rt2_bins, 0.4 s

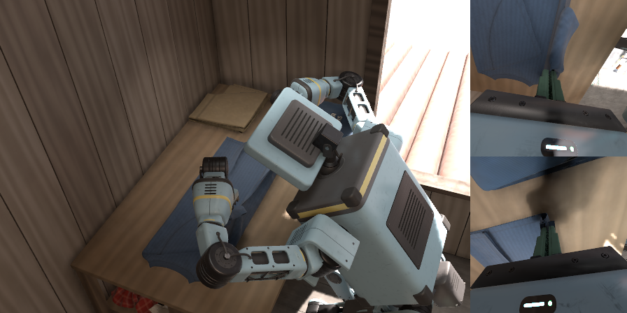R 436 -291 70, 0 0 -100, -100 0 0, 3. L 439 213 171, 0 1 -100, -100 -1 0, 3. Base. Camera -163 1122 1402, 37 -64 -67, -89 -44 -8

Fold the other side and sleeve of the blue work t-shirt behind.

0 122 128 128 128 128 128 254 122 128 128 128 128 128 249 135 128 128
